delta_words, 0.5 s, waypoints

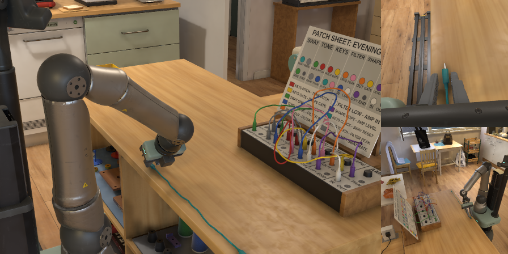R -106 652 1299, -34 71 62, 88 1 48, 21. Base. Camera 677, 0 39 92, 100 0 0

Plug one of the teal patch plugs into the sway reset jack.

R left 2 down 10 away 4 tipaway 0 B500500500
